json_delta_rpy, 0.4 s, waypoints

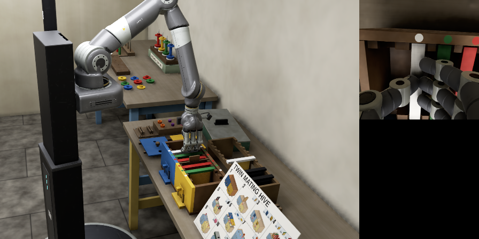R 442 -167 151, 0 0 -100, -17 -99 1, 0, tips 0 -12 176, 30 9 178, 0 9 178, -30 9 178. Base. Camera -470 -1529 1083, 48 76 -44, 86 -50 6

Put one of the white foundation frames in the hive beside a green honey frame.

{"arm": {"position": {"x": 0.1, "y": 0.0, "z": -0.3}, "grip": 0.09, "thumb": {"thumb_x": 0.0, "thumb_y": -8.0, "thumb_z": 0.0}, "index": {"index_x": 0.0, "index_y": 8.2, "index_z": 0.2}, "middle": {"middle_x": 0.0, "middle_y": 8.2, "middle_z": -0.6}, "ring": {"ring_x": 0.0, "ring_y": 8.8, "ring_z": 0.3}}}
